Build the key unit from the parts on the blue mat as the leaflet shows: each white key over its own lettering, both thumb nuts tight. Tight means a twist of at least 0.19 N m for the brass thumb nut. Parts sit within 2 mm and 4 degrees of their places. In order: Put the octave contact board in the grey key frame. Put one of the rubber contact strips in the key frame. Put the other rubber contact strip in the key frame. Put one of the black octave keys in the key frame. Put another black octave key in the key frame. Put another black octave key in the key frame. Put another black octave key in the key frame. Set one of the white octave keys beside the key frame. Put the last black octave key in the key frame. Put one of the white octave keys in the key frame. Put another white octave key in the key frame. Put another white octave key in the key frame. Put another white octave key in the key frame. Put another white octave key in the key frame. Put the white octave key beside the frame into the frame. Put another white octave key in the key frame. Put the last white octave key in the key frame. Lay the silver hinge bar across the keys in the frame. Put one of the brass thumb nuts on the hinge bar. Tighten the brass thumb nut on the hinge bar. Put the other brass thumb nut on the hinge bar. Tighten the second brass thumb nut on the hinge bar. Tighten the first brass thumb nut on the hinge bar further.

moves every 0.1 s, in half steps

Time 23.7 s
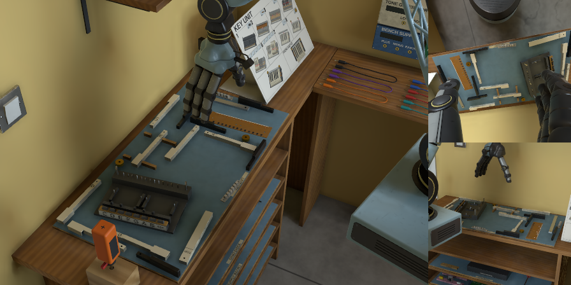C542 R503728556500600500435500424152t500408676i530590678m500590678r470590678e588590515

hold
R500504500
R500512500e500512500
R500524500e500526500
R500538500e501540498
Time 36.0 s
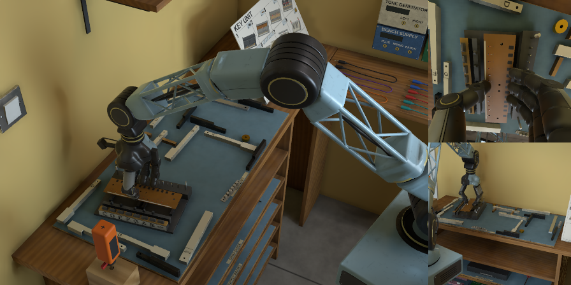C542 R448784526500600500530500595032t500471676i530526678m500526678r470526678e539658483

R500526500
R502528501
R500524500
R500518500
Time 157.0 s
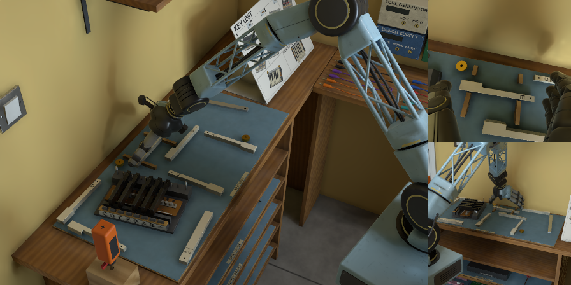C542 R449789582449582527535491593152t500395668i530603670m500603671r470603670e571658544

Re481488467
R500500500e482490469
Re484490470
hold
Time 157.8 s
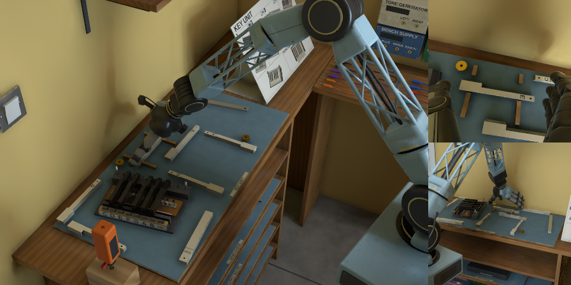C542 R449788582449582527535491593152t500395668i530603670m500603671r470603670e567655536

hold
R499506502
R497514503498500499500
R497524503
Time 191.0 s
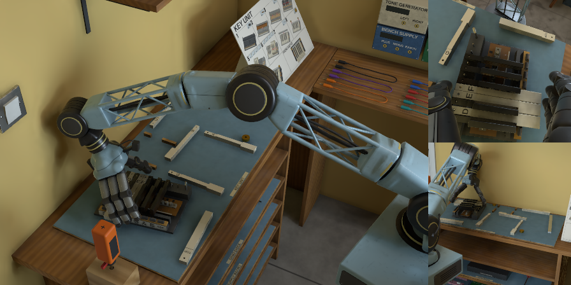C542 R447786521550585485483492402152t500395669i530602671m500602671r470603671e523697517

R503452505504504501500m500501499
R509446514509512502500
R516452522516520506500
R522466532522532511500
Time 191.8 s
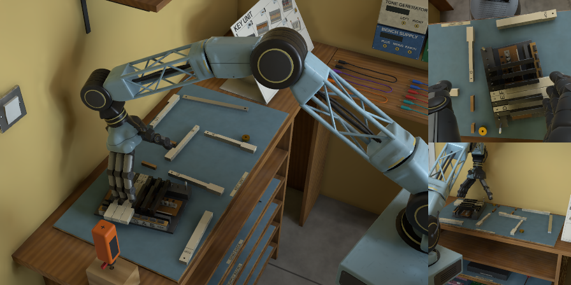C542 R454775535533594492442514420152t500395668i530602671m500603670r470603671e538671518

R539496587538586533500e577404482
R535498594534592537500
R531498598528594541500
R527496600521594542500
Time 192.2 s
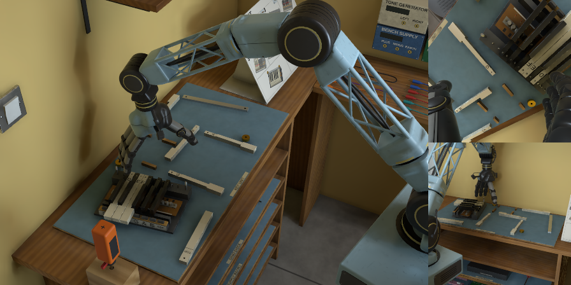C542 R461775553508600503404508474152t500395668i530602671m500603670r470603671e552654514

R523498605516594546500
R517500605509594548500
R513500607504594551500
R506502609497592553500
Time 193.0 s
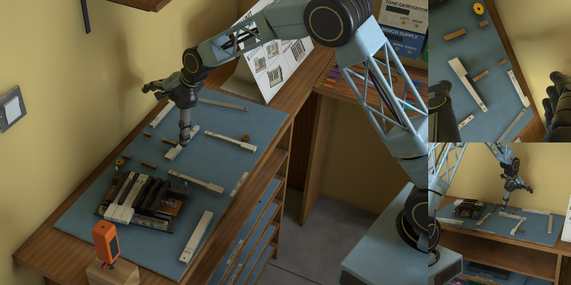C542 R464775597458587525461458582152t500395668i530602671m500603670r470603671e566646521

R488504587479558548500
R488502572480544541500
R486504565481538537500
R487512560483532535500
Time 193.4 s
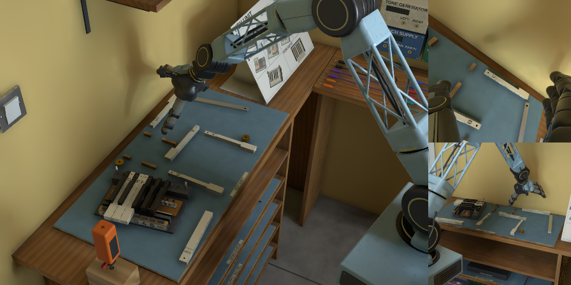C542 R462775613444577531505466594152t500395668i530602671m500603670r470603671e573650536

R485520553482528532500
R488526550484526531500
R485538548484522528500
R486550541486518525500
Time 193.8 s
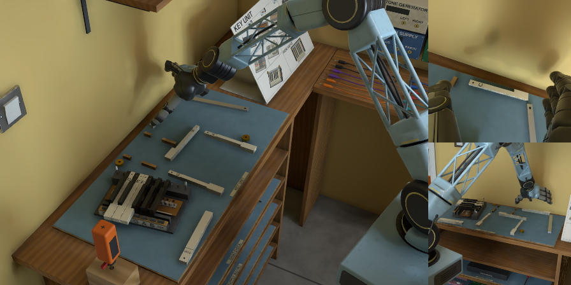C542 R460781623436569535529480594152t500395668i530602671m500603670r470603671e582660555

R489544531489514519500
R493530518494508513500
R493514505e526534541
hold
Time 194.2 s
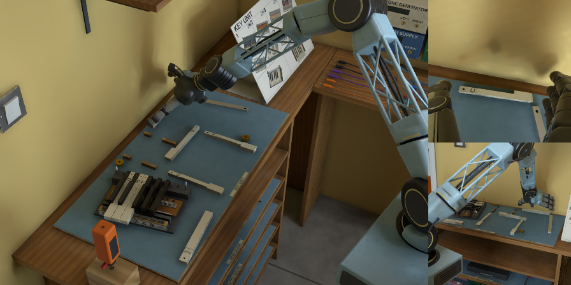C542 R459787628433565536537488592152t500395668i530602671m500603670r470603671e589670568

hold
hold
hold
hold
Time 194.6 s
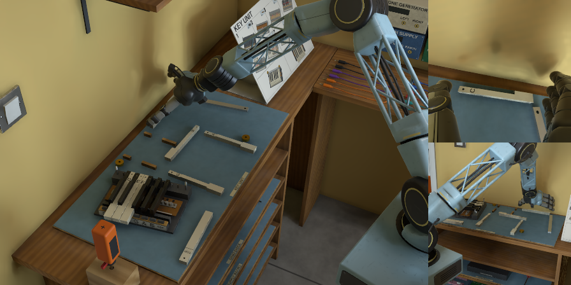C542 R458788628432564536537488592152t500395668i530602671m500603670r470603671e590671569

R496506499
R493514499500498500500
R492526501
R493532502
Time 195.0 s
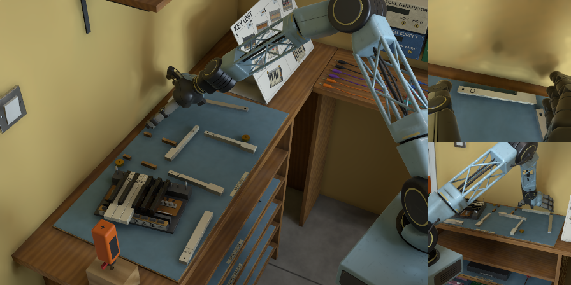C542 R457790628432564535536488592152t500395668i530602671m500603670r470603671e589674571

R494528500500500503500
R497522500
hold
R500504500
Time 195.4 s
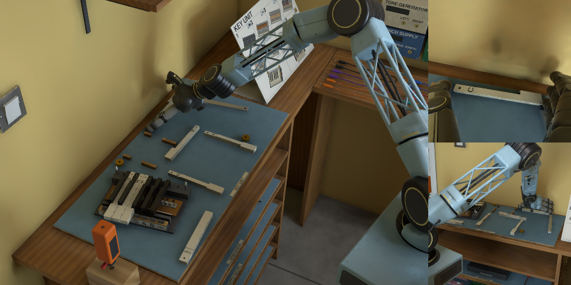C542 R457795628431564535536488592152t500395668i530602671m500603670r470603671e590679574

hold
hold
Rt500502502i500499501m500499501r500497502
Rt500506504i500495503m500496503r500494504
Rt500507504r500494504
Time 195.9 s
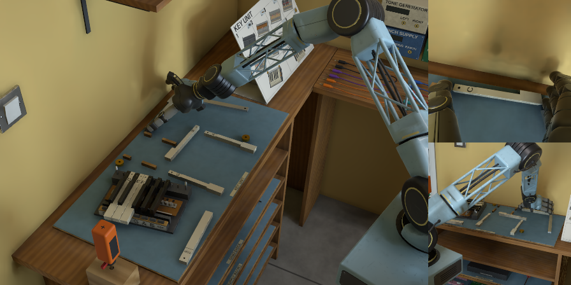C542 R457795628431563535536488592152t500396670i530601672m500602671r470601672e590679574

Ri500495503m500495503r500495503
Rt500504502i500501500m500499500r500497501
Rt500506503i500501500m500499500r500496502
Ri500500499
Ri500499500r500496502
Rr500495502
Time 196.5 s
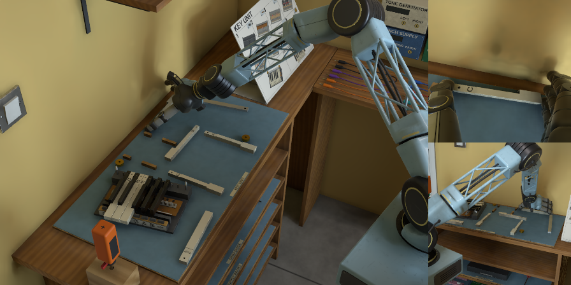C542 R457795628431564535536489593152t500399671i530598673m500598673r470600673e590679574

hold
hold
R500490500
R501478498501500498500
R504460493502494494500
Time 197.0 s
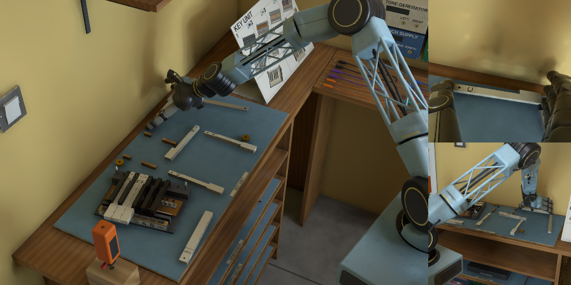C542 R457792628431564535536488593152t500400671i530598673m500598673r470600673e590677573

R510452485502488489500
R518454473503478481500
R528466458502468473500
R540482442505452464500t500503502r500494503
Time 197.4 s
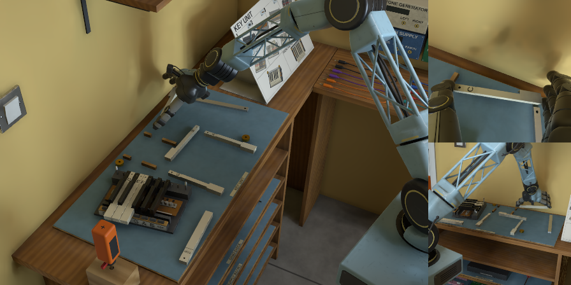C542 R460785623434570527521483596152t500400672i530598673m500598673r470600673e585664560

R550490430504438459500
R558498421500426457500
R561498418496420459500
R561500415492416467500t500504502r500498501
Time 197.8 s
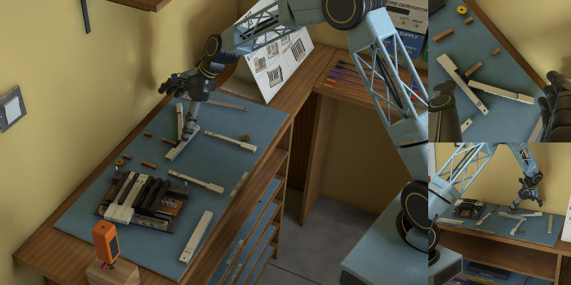C542 R472784605451587496463484592152t500402673i530598673m500598673r470595675e581656550

R561500415488412474500
R561502415482410481500t500499500i500499501m500500501r500501500
R559502414475410489500i500498502m500498502
R559504414470412498500t500499499m500497502
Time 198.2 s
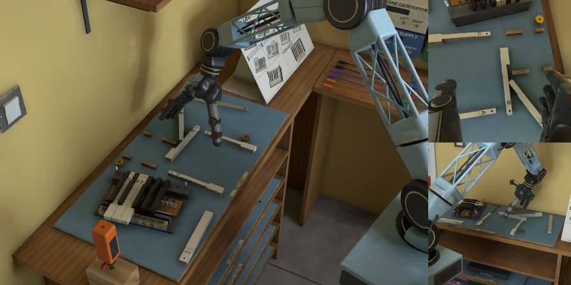C542 R484784586473589462416498555152t500402673i530597674m500598674r470596675e583660555

R555502421469420502500i500498501
R535502451477450502500
hold
hold
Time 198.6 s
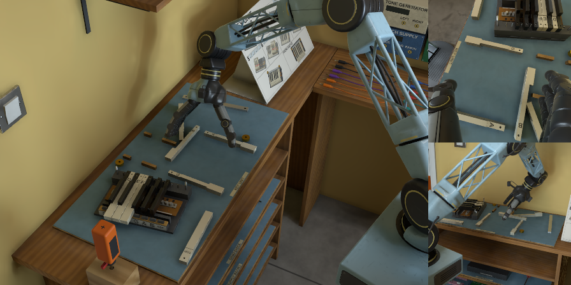C542 R490784578485583446404501528152t500403673i530595675m500596675r470596675e584666561

R500502500497500500500
hold
hold
R500492500500502500500t500497499i500503499m500502499r500502499
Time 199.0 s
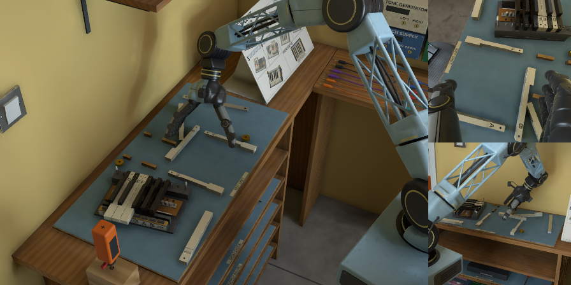C542 R490784578485582445404501528152t500403673i530595675m500596675r470596675e584666562

R497486503501506498500t500493496i500506496m500506496r500506496
R490480518501522496500t500493495i500507495m500507495r500507495
R481482531499542492500
R472488545497560492500i500503498
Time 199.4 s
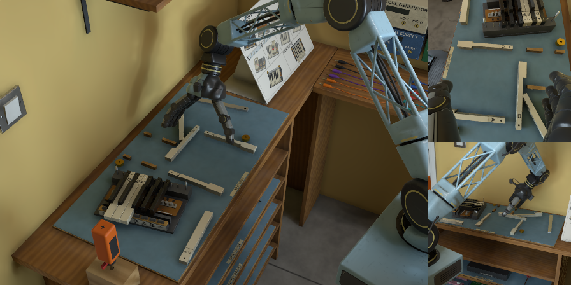C542 R488781582478583449412505547152t500396669i530602671m500602670r470602671e584664560

R465492549495570490500t500498499m500501500
R463498555491576492500
R464498554488574495500
R473500543489558498500
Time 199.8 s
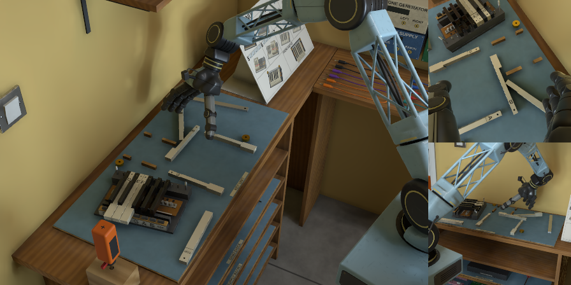C542 R480780593460582459445514582152t500395668i530603670m500603670r470603670e585663559

R481500531491540498500
R490502515496522499500
hold
hold
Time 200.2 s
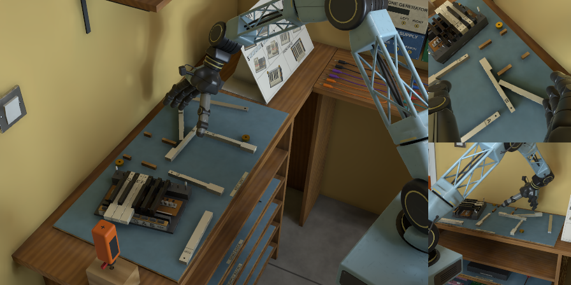C542 R478780596455581462457517589152t500395668i530603670m500603671r470603670e585662559

R500500500
hold
R500502500
R500506500500500503500
R500514500
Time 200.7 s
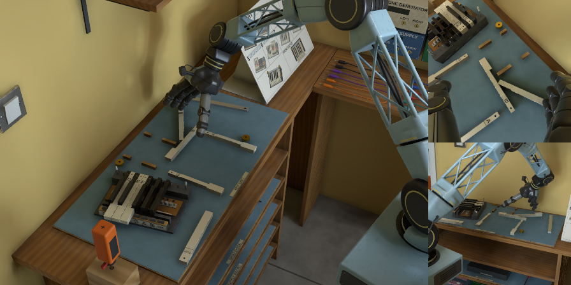C542 R478780596454581462457517589152t500395668i530603670m500603671r470603670e585662559

R500522500
R500524500
R500518500
R502510504
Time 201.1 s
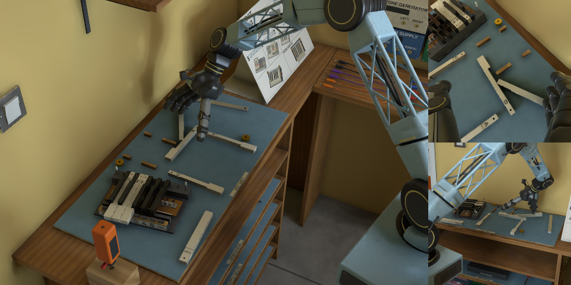C542 R478785596454580462457517589152t500395668i530603670m500603671r470603670e585665561

R501504511
R500502524
R498500536
R498500538
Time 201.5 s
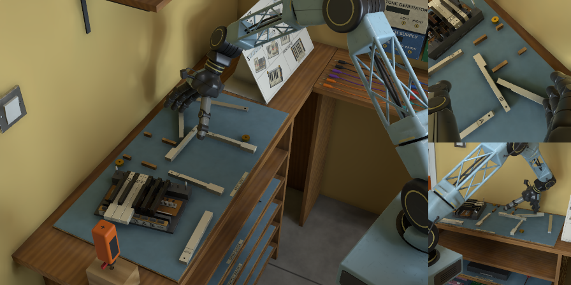C542 R478785600454580462457516589152t500395668i530603670m500603671r470603670e584667563

R499500531499500502500
R500492518
R501482508
R499480510
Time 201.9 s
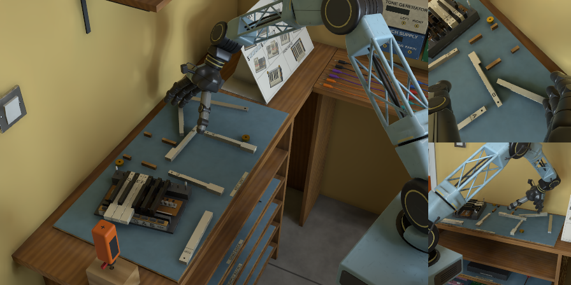C542 R478784604453580462456517588152t500395668i530603670m500603671r470603670e584669564

R500488524
R500498537
R498502536
R500502524
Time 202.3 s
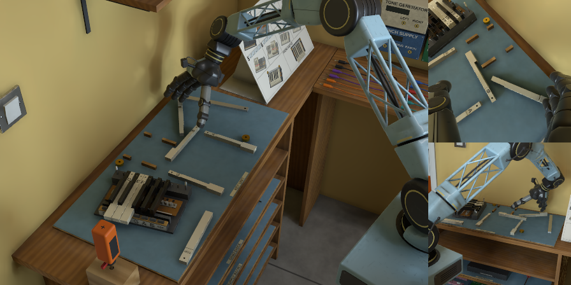C542 R478782610454580462456517588152t500395668i530603670m500603671r470603670e584671566

hold
R500500503
hold
hold
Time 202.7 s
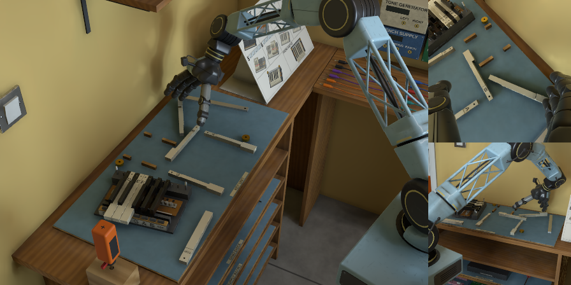C542 R478782612453580462456517588152t500395668i530603670m500603671r470603670e583672567

R494502500
R492504501
R490508499
R496508499
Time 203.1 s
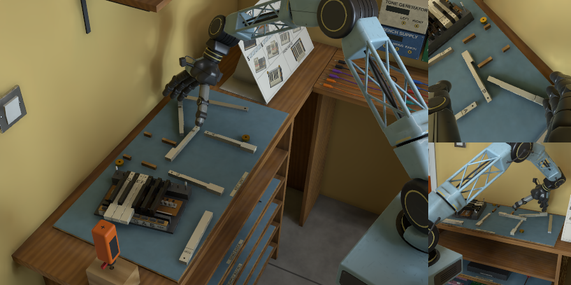C542 R476783612454580462456517588152t500395668i530603670m500603671r470603670e582673567

R496504499
R490500499
R483500498
R476500497
